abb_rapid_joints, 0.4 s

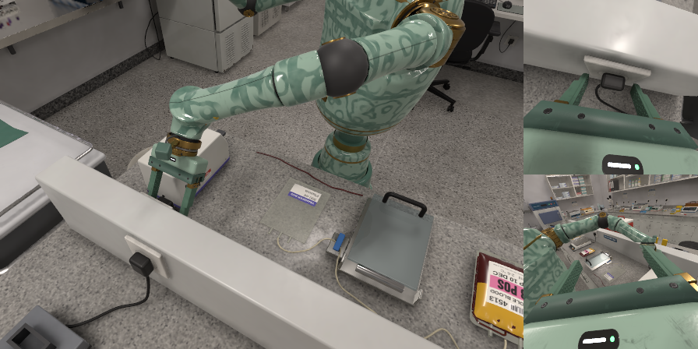R joints 62 32 -22 105 -84 87 -63, 424 -78 456, -11 99 -11, 99 12 9, 110. L joints 104 28 -128 67 -127 71 -105, 659 348 136, 41 42 -81, 71 -71 0, 75. Torso joints 406. Camera 593 809 685, -20 -66 -73, -96 27 2
T_ROB_R: MoveAbsJ [61.8,31.8,-21.8,104.7,-84.4,86.6,-62.5], vmax, fine, tool0;
T_ROB_R: g_MoveTo 110.0;
T_ROB_L: MoveAbsJ [104.5,28.5,-128.2,66.9,-126.9,71.4,-105.3], vmax, fine, tool0;
T_ROB_L: g_MoveTo 75.4;
Set_torso [406.4];

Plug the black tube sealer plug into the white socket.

T_ROB_L: MoveAbsJ [111.3,30.1,-129.2,76.8,-128.0,76.7,-102.7], vmax, fine, tool0;
T_ROB_L: g_MoveTo 75.3;
